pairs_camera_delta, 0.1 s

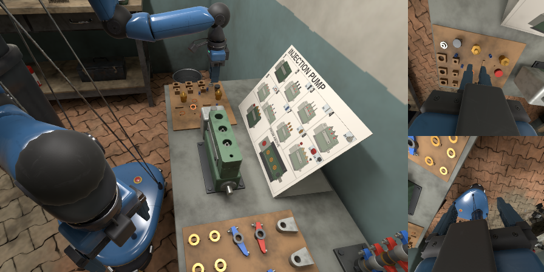R -148 181 383, -3 67 74, -56 61 -57, 94. L 40 -232 848, -3 68 74, 17 73 -66, 18. Base. Camera 590, 3 -67 -74

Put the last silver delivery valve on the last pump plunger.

R: position x=+0 y=+0 z=+0 | L: position x=-2 y=-27 z=+47 rotation rx=+0.4 ry=+0.0 rz=-0.1 | base forward=+0 left=+0 turn_left=+0.0
